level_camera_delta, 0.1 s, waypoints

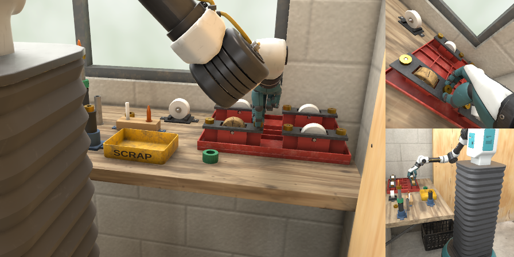R 184 323 974, 0 100 0, 16 0 99, 18, tips 16 30 124, 24 63 125, 5 63 125, -10 41 57, -22 41 51. Base. Camera 406, 0 34 94, 100 -1 0

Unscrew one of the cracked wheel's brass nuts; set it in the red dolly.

R502500500499424501486t500514496i499493498m500493497r499501500l500501499 B501500500
